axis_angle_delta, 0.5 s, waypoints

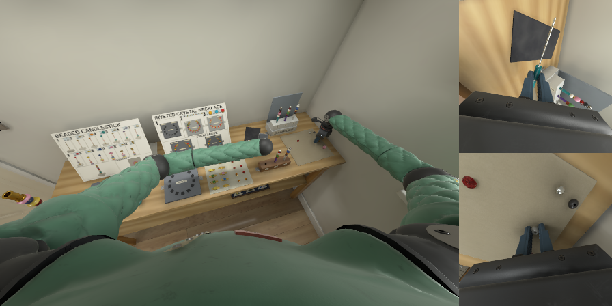R 779 -630 17, 0 0 -100, 78 -62 0, 15. L 718 -220 101, 70 -14 -70, 69 -14 72, 10. Base. Camera 136 -10 846, 56 -2 -83, -4 -100 0

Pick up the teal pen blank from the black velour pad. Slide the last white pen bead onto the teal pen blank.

right position: 0.0 0.0 0.0; gripper: 1.1
left position: -6.3 -0.8 1.3; rotation: 0.68 -0.40 -0.61 41.4; gripper: 0.0
base: 0.0 0.0 0.0
